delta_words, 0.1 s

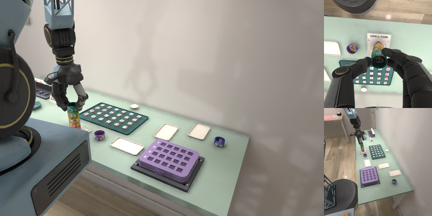R -339 415 832, 3 100 7, -90 0 44, 36, tips 0 -28 175, 30 18 176, 0 31 178, -30 95 177. Camera 552, 3 44 90, 100 -6 0

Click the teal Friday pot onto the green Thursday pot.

R down 11 tipaway 0 close 15t500536484i500480492m500466487r500500500
